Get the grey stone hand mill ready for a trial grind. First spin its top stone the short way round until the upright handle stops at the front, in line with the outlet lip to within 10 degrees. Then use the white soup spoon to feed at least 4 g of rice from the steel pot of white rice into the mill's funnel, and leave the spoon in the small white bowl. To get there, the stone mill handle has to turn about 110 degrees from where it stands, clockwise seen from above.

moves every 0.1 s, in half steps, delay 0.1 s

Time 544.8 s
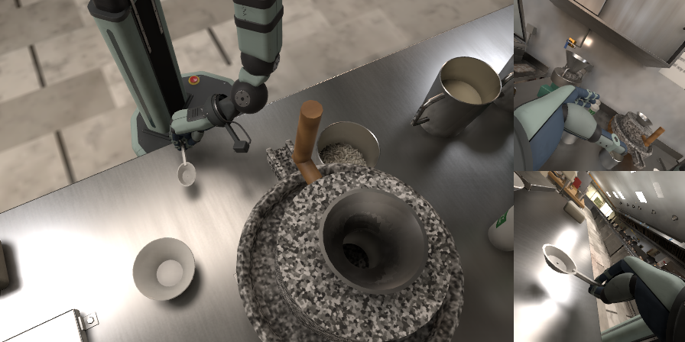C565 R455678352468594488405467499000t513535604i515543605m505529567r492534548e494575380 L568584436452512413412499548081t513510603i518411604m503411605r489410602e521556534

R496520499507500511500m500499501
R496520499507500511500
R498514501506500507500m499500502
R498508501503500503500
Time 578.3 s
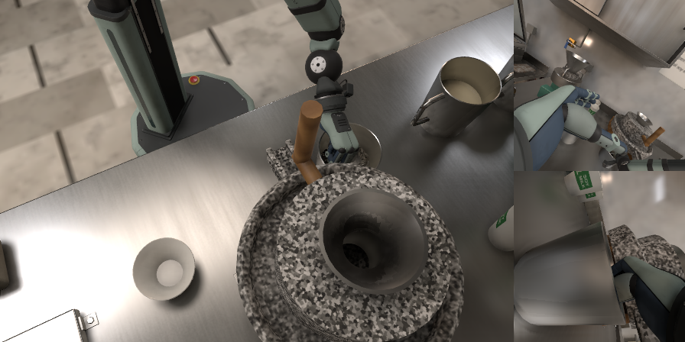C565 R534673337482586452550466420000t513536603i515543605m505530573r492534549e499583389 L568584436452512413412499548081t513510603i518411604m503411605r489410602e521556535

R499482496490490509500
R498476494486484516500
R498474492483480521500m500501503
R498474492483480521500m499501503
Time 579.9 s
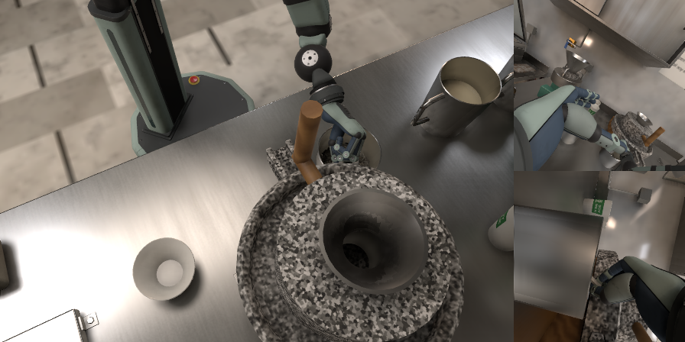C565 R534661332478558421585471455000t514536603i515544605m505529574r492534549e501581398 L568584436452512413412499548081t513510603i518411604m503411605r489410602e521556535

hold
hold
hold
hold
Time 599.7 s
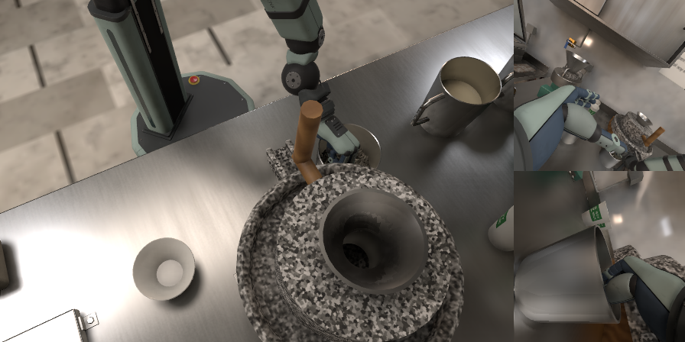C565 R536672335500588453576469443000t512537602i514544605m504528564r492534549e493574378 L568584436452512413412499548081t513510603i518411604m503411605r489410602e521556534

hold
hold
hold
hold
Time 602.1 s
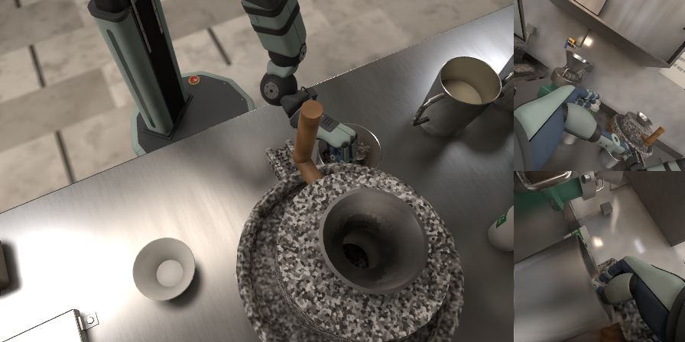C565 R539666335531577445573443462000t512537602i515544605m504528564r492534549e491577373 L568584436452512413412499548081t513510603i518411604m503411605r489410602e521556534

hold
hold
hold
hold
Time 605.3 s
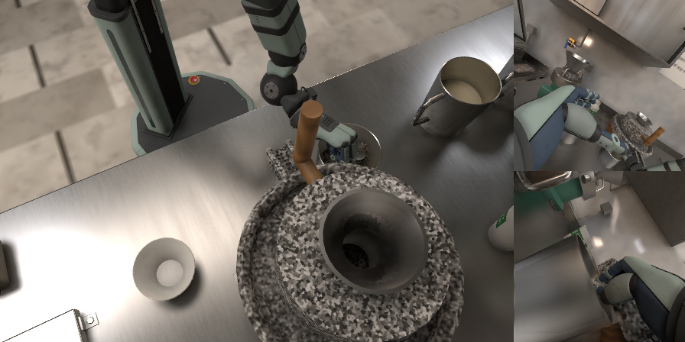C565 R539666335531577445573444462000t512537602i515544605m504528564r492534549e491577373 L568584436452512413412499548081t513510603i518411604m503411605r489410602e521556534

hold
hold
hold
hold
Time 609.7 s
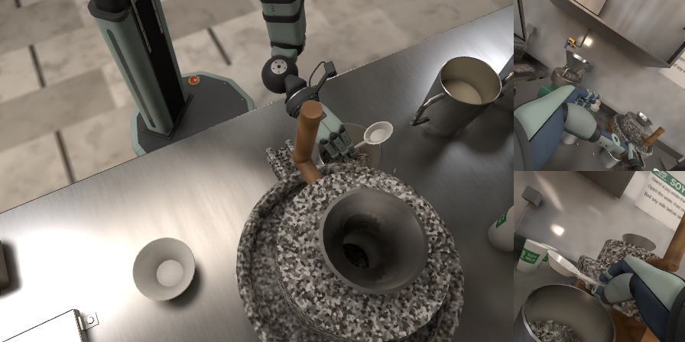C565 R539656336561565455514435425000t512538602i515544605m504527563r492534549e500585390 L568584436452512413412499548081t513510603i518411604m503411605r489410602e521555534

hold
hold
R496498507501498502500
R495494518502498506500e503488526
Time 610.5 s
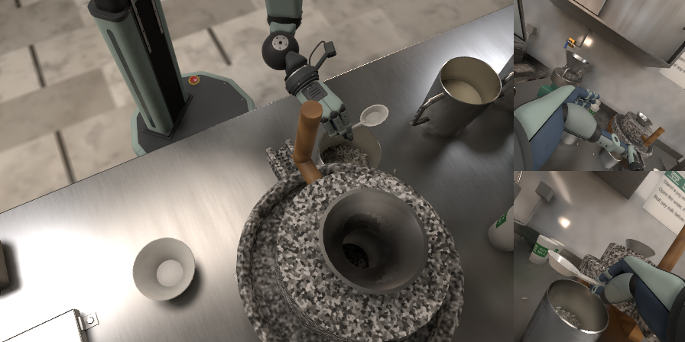C565 R537654348550575457523440424000t512538602i515544605m504527563r492534549e500577399 L568584436452512413412499548081t513510603i518411604m503411605r489410602e521556535

R489520582507500531500e494478524
R491536571506500528500
R492558554506500521500
R494578539504500515500
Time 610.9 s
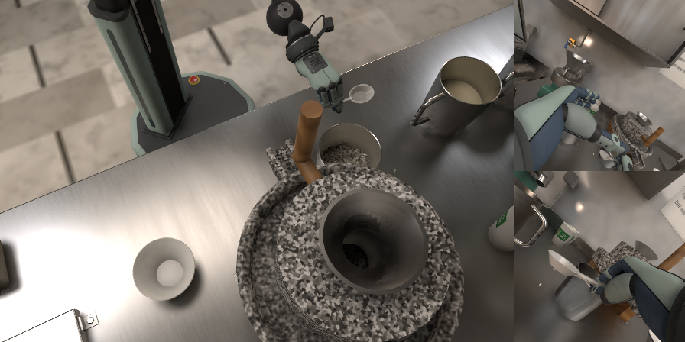C565 R534661365532586460536450421000t512538602i515544605m504527562r492534549e499572406 L568584436452512413412499548081t513510603i518411604m503411605r489410602e521556534

R494578524503502510500
R494566514502502506500
R496548507
R496530501
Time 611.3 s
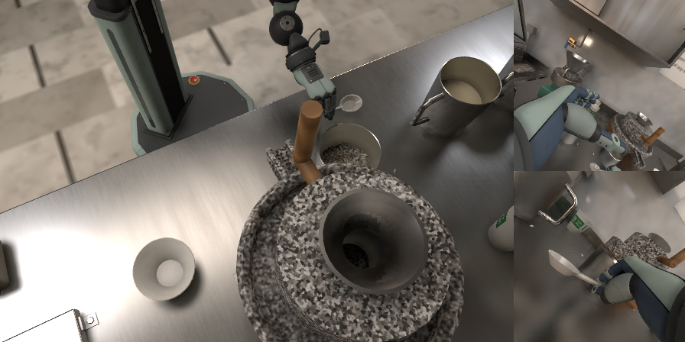C565 R533677371525589461538454420000t512538602i515544605m504527562r492534549e502585410 L568584436452512413412499548081t513510603i518411604m503411605r489410602e521556534

R498520499500498500500
R498518499
R498512499500500500500
R498504499
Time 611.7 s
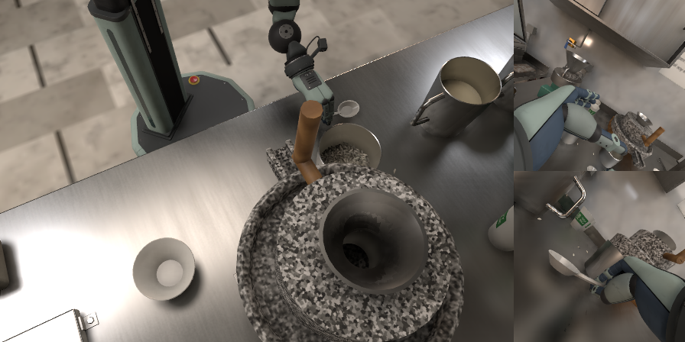C565 R533682371525589461539454420000t512538602i515544605m504527562r492534549e503590410 L568584436452512413412499548081t513510603i518411604m503411605r489410602e521556534

hold
hold
hold
R498500499t501493502i499504500m501509500r500500506
Rt500489502i498509500
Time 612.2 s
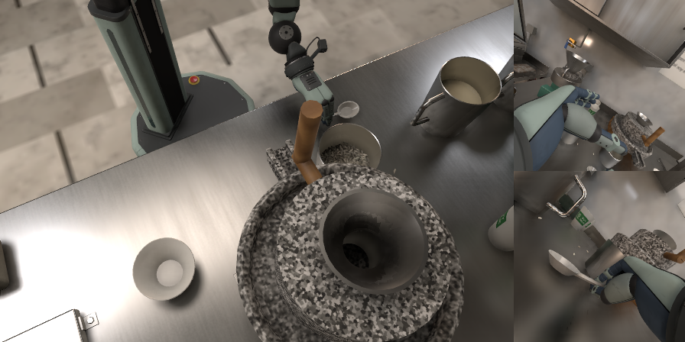C565 R533682371525589461539454420000t512538602i515544605m504527562r492534549e503591410 L568584436452512413412499548081t513510603i518411604m503411605r489410602e521556535

Rt500485502i497514499
Rt500489501i498510500
Ri499505500m500501501
hold
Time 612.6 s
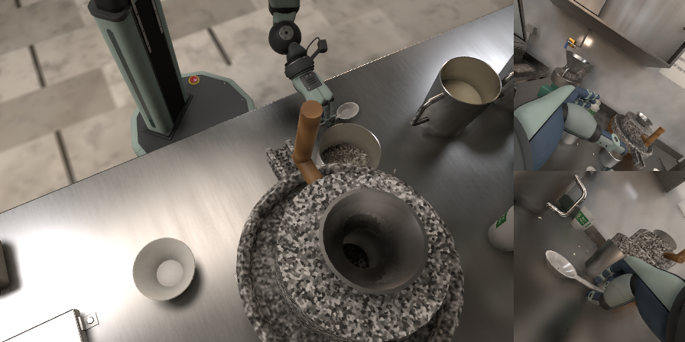C565 R534682371525589461539454420008t512525604i512556605m505536562r492534555e503591410 L568584436452512413412499548081t513510603i518411604m503411605r489410602e521556534

hold
Ri500499500
hold
R496498501502496499500t500501500
R496498499503490497500
R495498497507480494500e500498477
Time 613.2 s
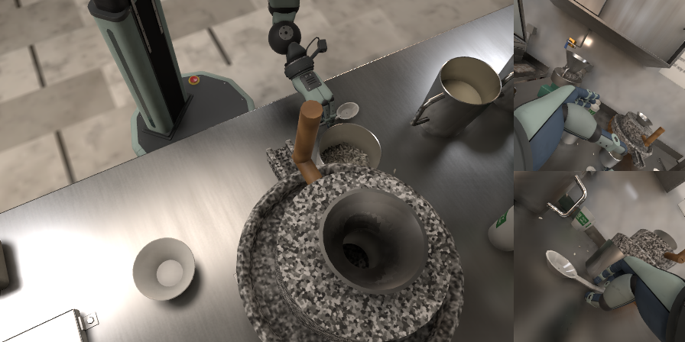C565 R533682371526589462540454421011t512523604i512556605m505536563r492534555e503591410 L568584436452512413412499548081t513510603i518411604m503411605r489410602e521556534

R493498498508472492500e499496459
R492498500509468489500
R492500500512470490500
R494498500509478493500
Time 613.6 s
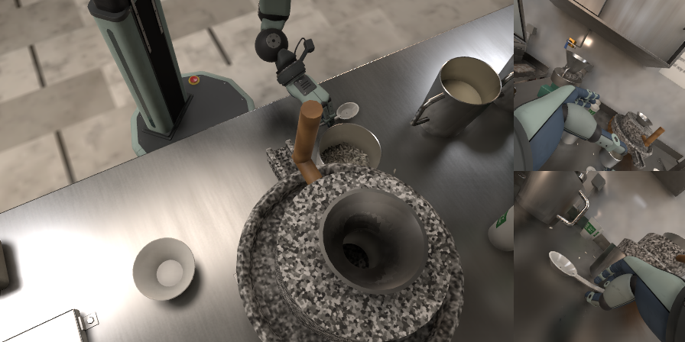C565 R533682371535589471550456426010t512524604i512556605m505536563r492534555e503590404 L568584436452512413412499548081t513510603i518411604m503411605r489410602e521556534

R496496501503488495500
R496498501501494498500
hold
hold
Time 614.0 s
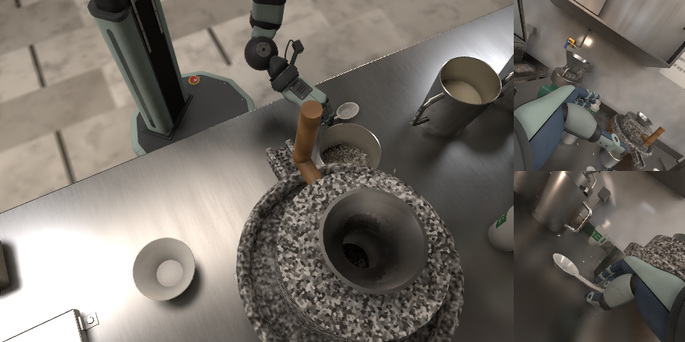C565 R533682372543588481558457431010t512524604i512556605m505536563r492534555e502590402 L568584436452512413412499548081t513510603i518411604m503411605r489410602e521556534

R497500497500508500500
R498500494500514500500t500499500
R501500496500516500500t501504499i501495499m500500499
R501500496500516500500t500500501i500499500m500501500
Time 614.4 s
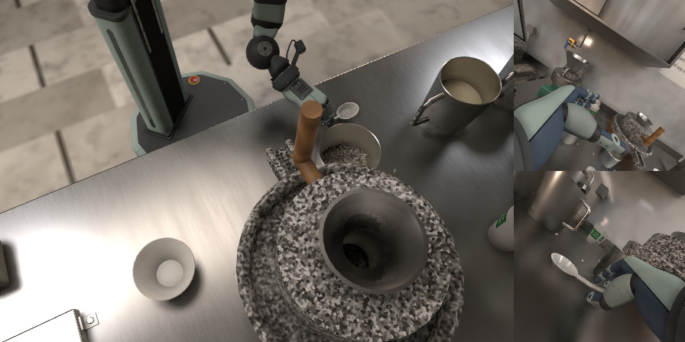C565 R533682371542588480556457429010t512524604i512556605m505536563r492534555e502590402 L568584436452512413412499548081t513510603i518411604m503411605r489410602e521556534

Rt500501500i500499500
Rt500504499i500496499m500500499
Rt500501500i500500501m501500500
Ri500501500
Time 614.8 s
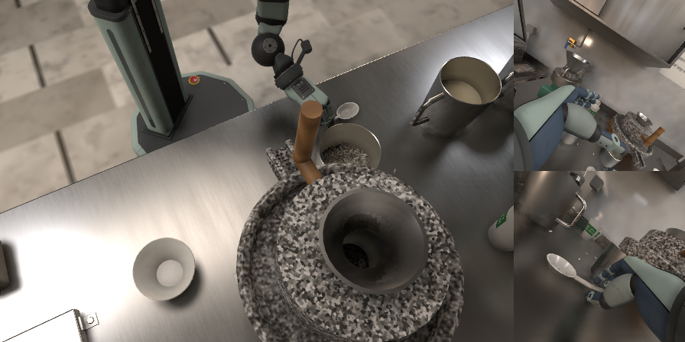C565 R533682370540588476550457425008t513525604i513554605m505537562r492534555e502590403 L568584436452512413412499548081t513510603i518411604m503411605r489410602e521556534

Rt501505499i501495499m500500499r500500499
Rt500499500i500499500m500500501r500500501
Rt500501500i500498500m499500500r500500501
Rt499498501i499503501m500500501r500500501
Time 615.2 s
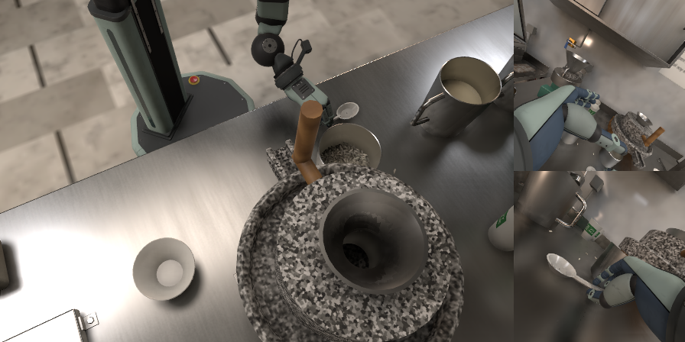C565 R533682370540588476550457425004t513527604i513552605m505536562r492534555e502590403 L568584436452512413412499548081t513510603i518411604m503411605r489410602e521556534

Rt500502501i500498501
Rt500503500i500497500
Rt500505500i501495500
Rt500505500i501494500
hold
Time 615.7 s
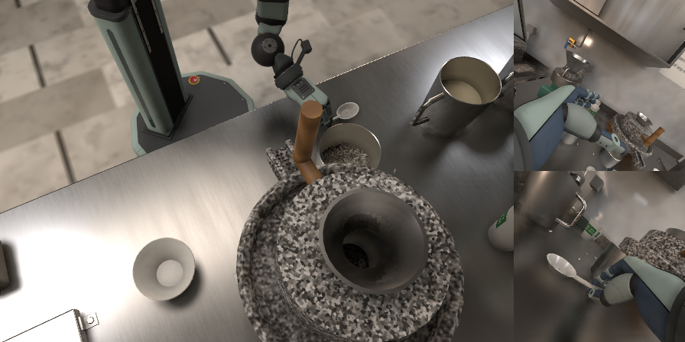C565 R533682370540588476550457425000t513530604i513549606m505536562r492534556e502590403 L568584436452512413412499548081t513510603i518411604m503411605r489410602e521556534

Rt501504498i501494497
Rt501512495i502486494m500500498r500500498
Rt502520491i503480490m500500497
Rt502521491r500500497
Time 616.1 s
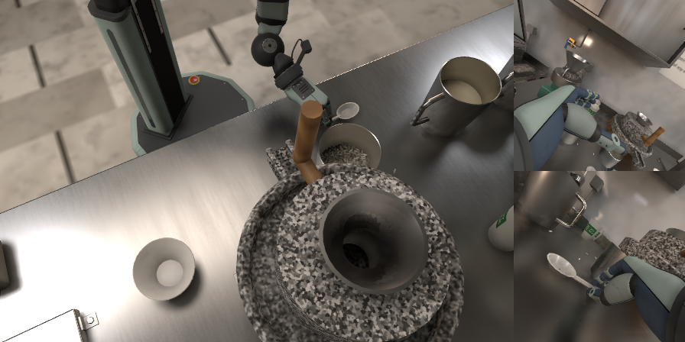C565 R533682370540588476550457425000t513531604i514546605m505537561r492534555e502590403 L568584436452512413412499548081t513510603i518411604m503411605r489410602e521556534

Rm500500497
Ri502480490m500500497r500500498
Rt504519492r500500498
Rm500500497r500500498
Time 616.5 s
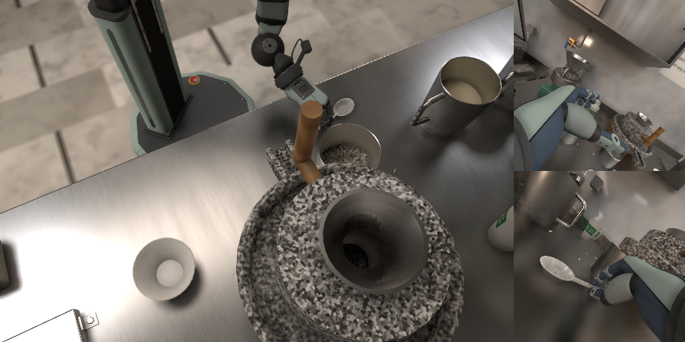C565 R533682370540588476550457425000t512532604i516546605m505537558r492534553e502590403 L568584436452512413412499548081t513510603i518411604m503411605r489410602e521556534

hold
Rm500500497r500500498
hold
hold
Rt505520492m500501499r500501498
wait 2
Rt506520491m499499503
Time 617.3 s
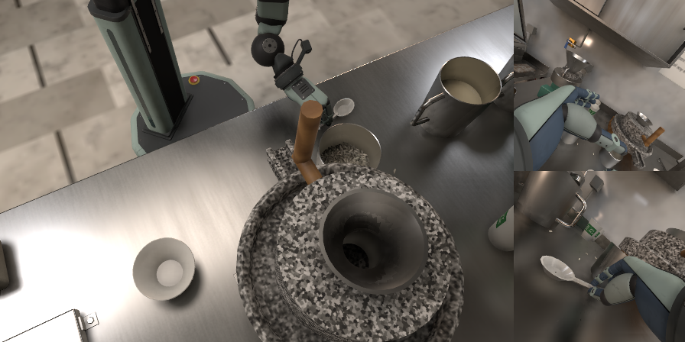C565 R533682370540588476550457425000t512532604i515546605m506537554r492534549e502590403 L568584436452512413412499548081t513510603i518411604m503411605r489410602e521556534

hold
hold
Rt505520491m500499502
Rm500498502
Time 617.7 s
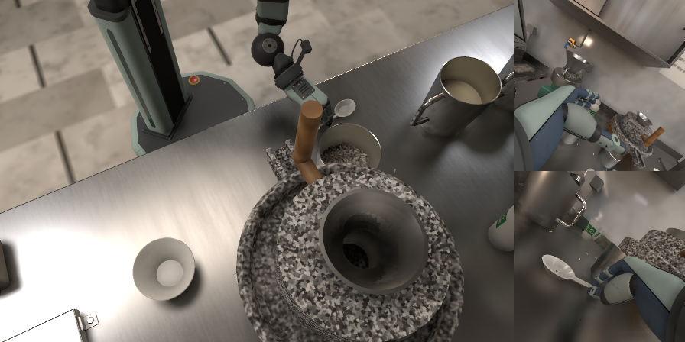C565 R533682370540588476550457425000t513532604i515546605m505536556r492535548e502590403 L568584436452512413412499548081t513510603i518411604m503411605r489410602e521556534

hold
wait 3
R498496499
R498492499
R498476501
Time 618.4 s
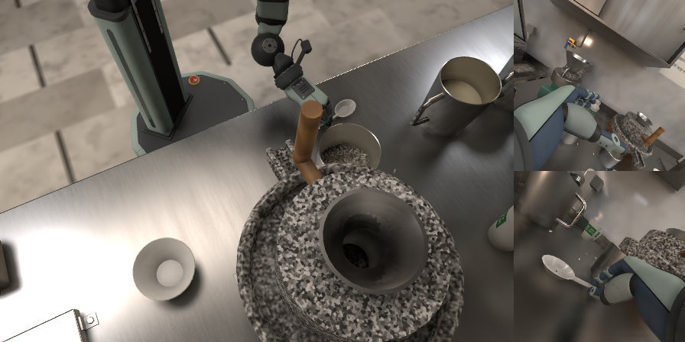C565 R533682370540588476550457425000t513532604i515546605m505534558r492535548e502590403 L568584436452512413412499548081t513510603i518411604m503411605r489410602e521556534

R498458501499502502500
R498442501494502510500
R498428501490502517500
R499418498484502523500
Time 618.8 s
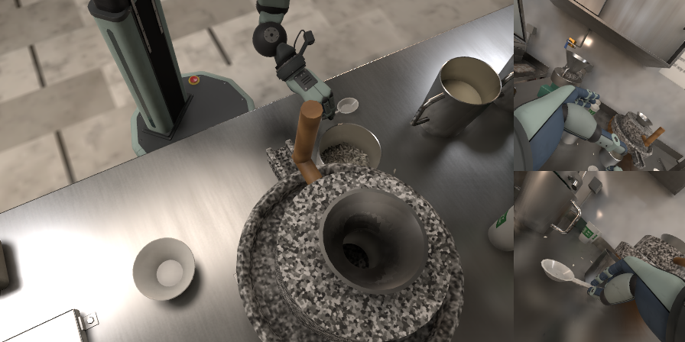C565 R533675370538589475550457425000t513532604i515546605m505534558r492535548e501581403 L568584436452512413412499548081t513510603i518411604m503411605r489410602e521556534

R499418498481502528500
R501420496481502530500e467426501
R501424489481504530500
R503434481479504531500
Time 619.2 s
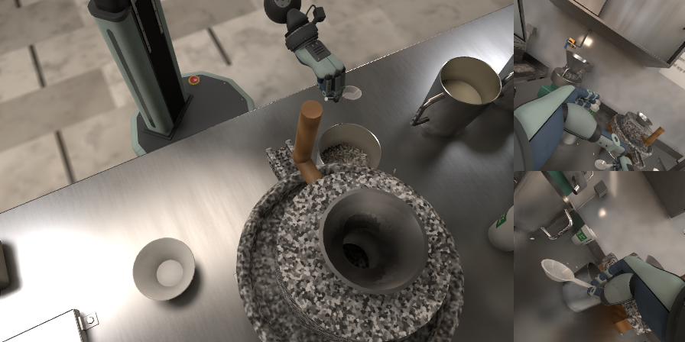C565 R533656369518590461558458430000t513532604i515546605m505534558r492535548e495562405 L568584436452512413412499548081t513510603i518411604m503411605r489410602e521556534

R503444472479504531500
R504448468479504531500
R503452466479502531500
R503454466479502531500
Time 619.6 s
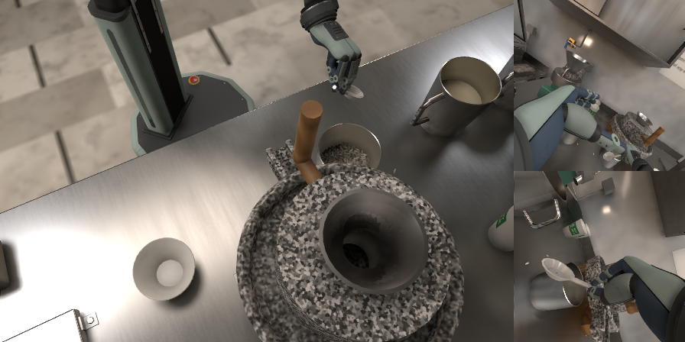C565 R534642363496585447566462435000t513532604i515546605m505534558r492535548e490554406 L568584436452512413412499548081t513510603i518411604m503411605r489410602e521556534

R503456464479504531500
R502470456479504531500
R502484448479502531500
R502500439479502531500
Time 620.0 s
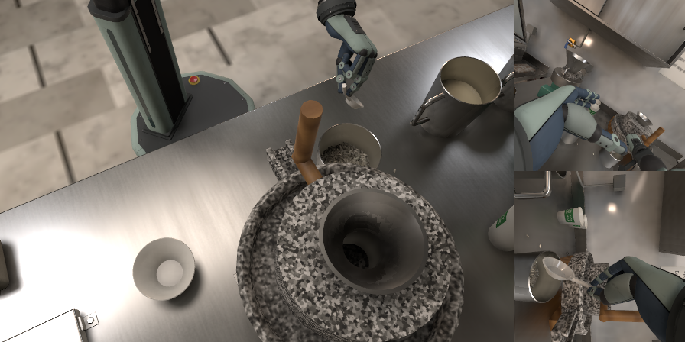C565 R534633355476572435573468439000t513532604i515546605m505534558r492535548e490553408 L568584436452512413412499548081t513510603i518411604m503411605r489410602e521556534

R501508435481502528500
R501510442482502526500
R499510452485502521500
R498506471491502513500
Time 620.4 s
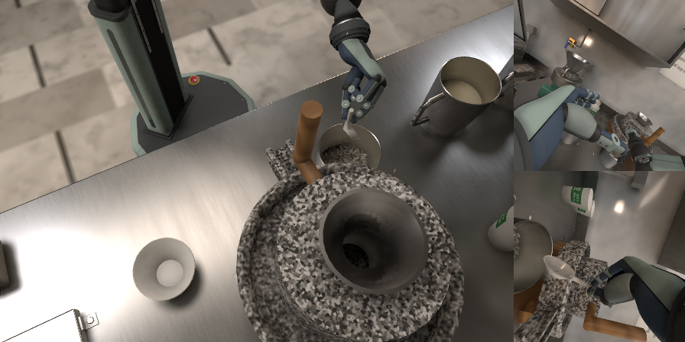C565 R535634341461554426578476442000t513532604i515546605m505534558r492535548e495562407 L568584436452512413412499548081t513510603i518411604m503411605r489410602e521556534

R497502488
R497500497
hold
R498498499500500500500
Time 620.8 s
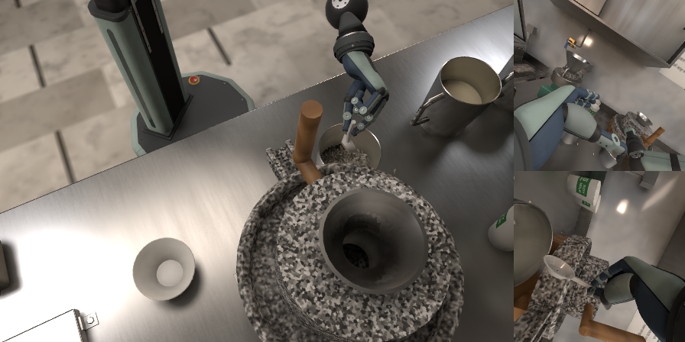C565 R535635337457549424579479442000t513532604i515546605m505534558r492535548e497566406 L568584436452512413412499548081t513510603i518411604m503411605r489410602e521555535

hold
R498500499
R496506501498500501500
R496514501499500502500
R501532502498502507500
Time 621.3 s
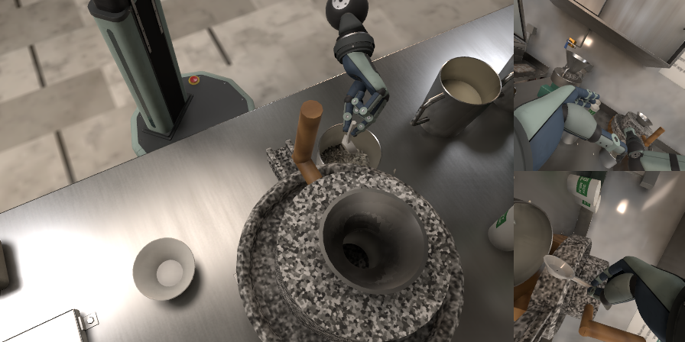C565 R535635337457548424579479442000t513532604i515546605m505534558r492535548e497567406 L568584436452512413412499548081t513510603i518411604m503411605r489410602e521556535

R501548502494502510500
R501556502492502510500
R501556502494502510500
R501552504494502510500
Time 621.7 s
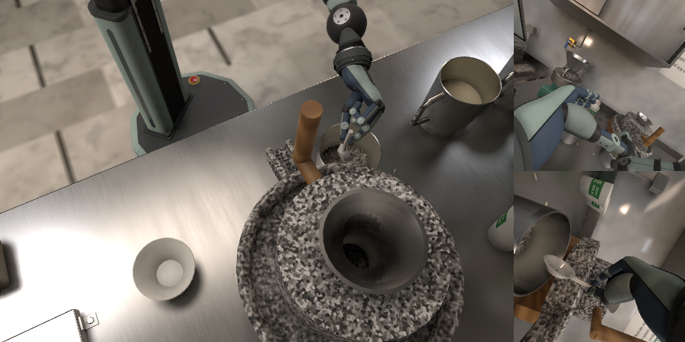C565 R536645338453543423579482442000t513532604i515546605m505534558r492535548e501578407 L568584436452512413412499548081t513510603i518411604m503411605r489410602e521556534

R499546502
R496540501497500503500
R498534499
R498528499502500499500
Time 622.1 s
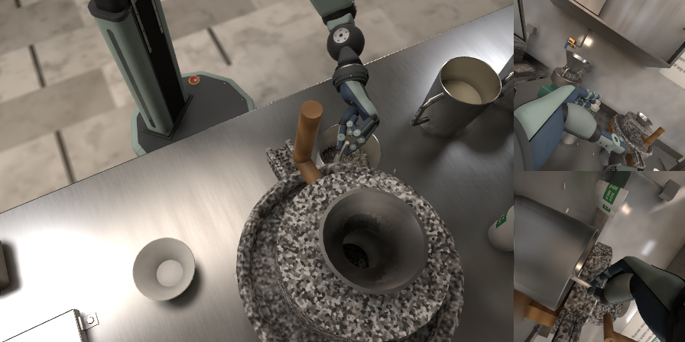C565 R536655339450538422579484441000t513532604i515546605m505534558r492535548e503590408 L568584436452512413412499548081t513510603i518411604m503411605r489410602e521555535

R498522499503500497500
R500518500506500492500
R502516499509498489500
R504514499515498486500
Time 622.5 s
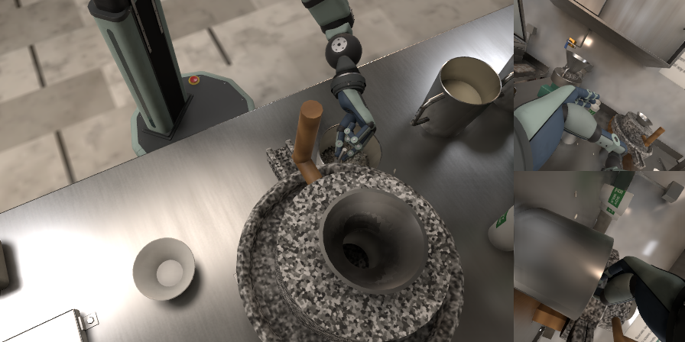C565 R537661339451541423579484441000t513532604i515546605m505534558r492535548e503594407 L568584436452512413412499548081t513510603i518411604m503411605r489410602e521556535

R501512498517498481500
R498510494521496478500e498470461
R496510493523496477500e493464452
R495510491522498475500e491466459
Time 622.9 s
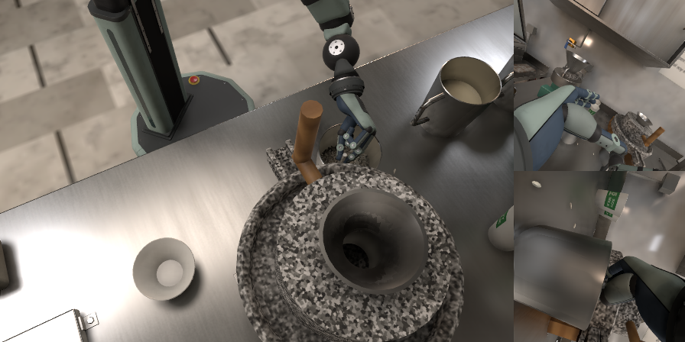C565 R538664339459556428578480440000t513532604i515546605m505534558r492535548e502589402 L568584436452512413412499548081t513510603i518411604m503411605r489410602e521556535

R494510493522496475500
R492510492520496476500
R492512492520496474500
R494514493520496474500
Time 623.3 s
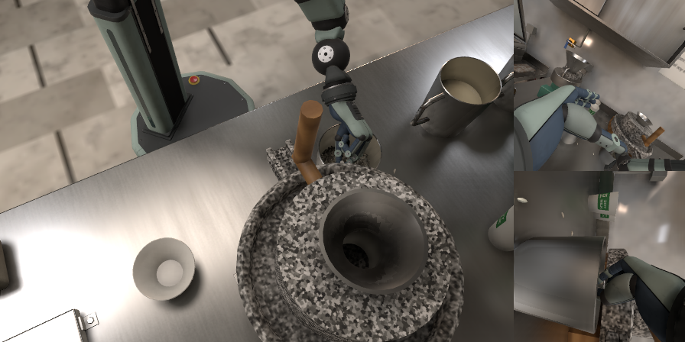C565 R537667337472573438575476438000t512533604i515546605m505534558r492535548e500580393 L567584436452512413412499548081t513510603i518411604m503411605r489410602e521556534

R493512491520496476500
R492510492518496476500
R492510494516498477500
R493506496512498482500
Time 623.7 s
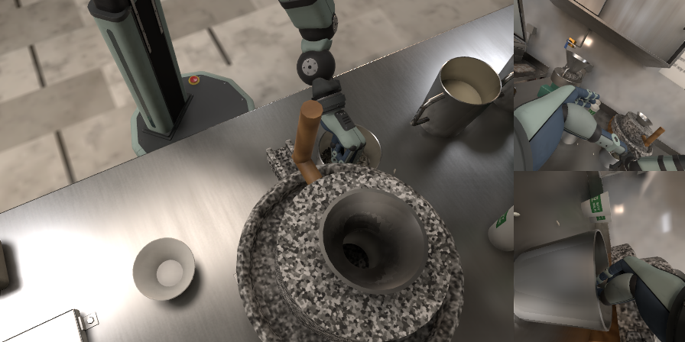C565 R537670336489586449572472437000t512533604i515546605m505534558r492535548e496575385 L568584436452512413412499548081t513510603i518411604m503411605r489410602e521556534

R493506496508498490500
hold
R497502497
hold
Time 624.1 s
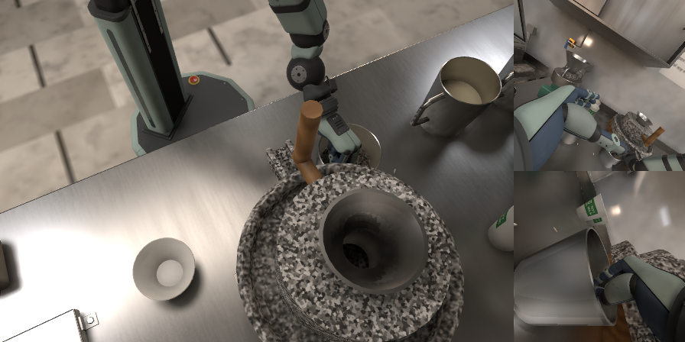C565 R536671336498589455570469435000t512532604i515547605m505534558r492535548e494574381 L568584436452512413412499548081t513510603i518411604m503411605r489410602e521556534

hold
hold
hold
hold
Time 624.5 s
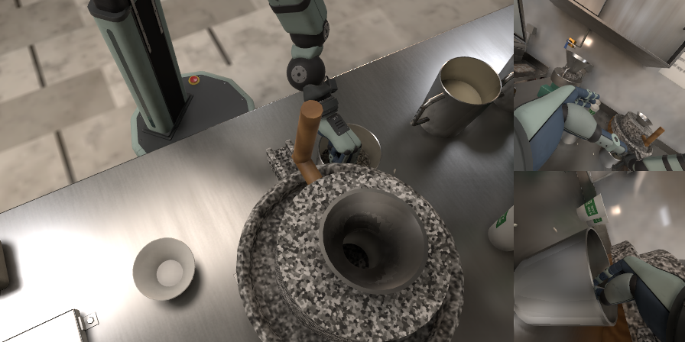C565 R537671336498589455570469435000t512532604i515546605m505534558r492535548e494574381 L568584436452512413412499548081t513510603i518411604m503411605r489410602e521556534

hold
hold
hold
hold
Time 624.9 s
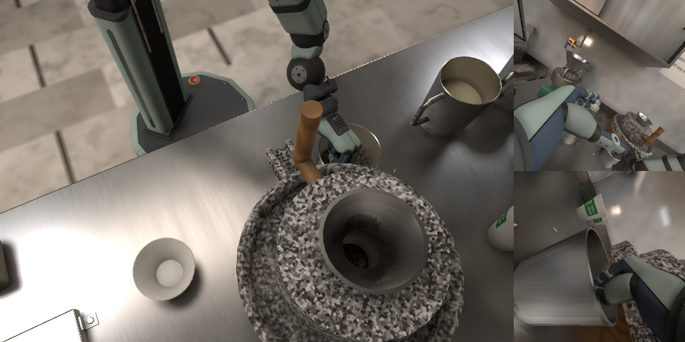C565 R537671336498589455570469435000t512532604i515546605m505534558r492535548e494574381 L568584436452512413412499548081t513510603i518411604m503411605r489410602e521556534

hold
hold
hold
hold
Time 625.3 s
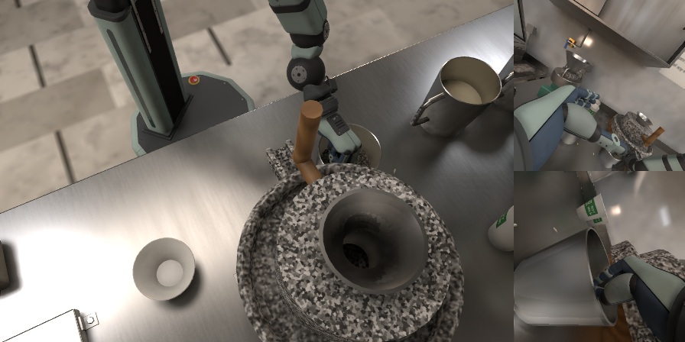C565 R537671336498589455570469435000t512532604i515546605m505534558r492535548e494574381 L568584436452512413412499548081t513510603i518411604m503411605r489410602e521556534

hold
hold
hold
hold
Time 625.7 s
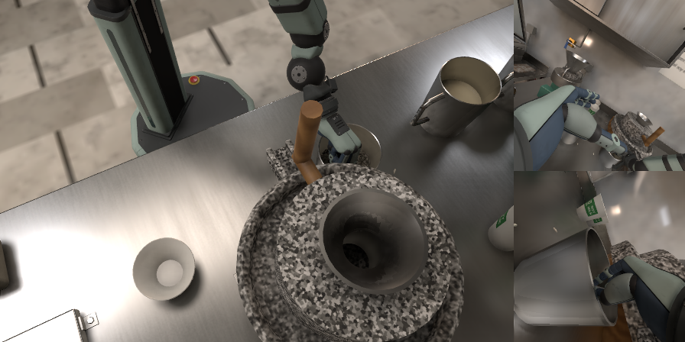C565 R537671336498589455570469435000t512532604i515546605m505534558r492535548e494574381 L568584436452512413412499548081t513510603i518411604m503411605r489410602e521556534

hold
hold
hold
hold
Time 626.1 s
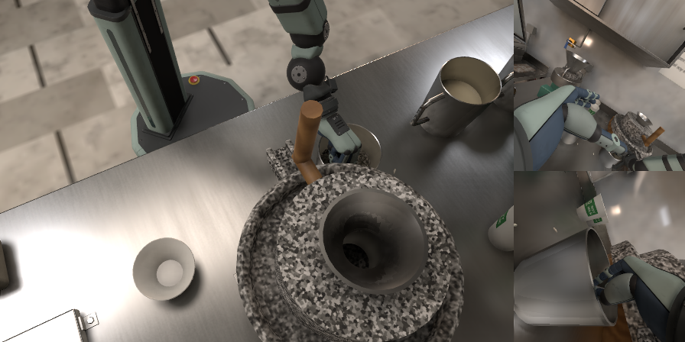C565 R537671336498589455570469435000t512532604i515546605m505534558r492535548e494574381 L568584436452512413412499548081t513510603i518411604m503411605r489410602e521556534

hold
hold
hold
hold
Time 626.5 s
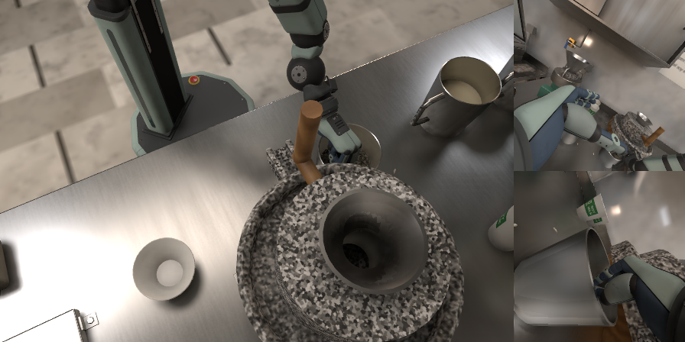C565 R537671336498589455570469435000t512532604i515546605m505534558r492535548e494574381 L568584436452512413412499548081t513510603i518411604m503411605r489410602e521556534

hold
hold
hold
hold
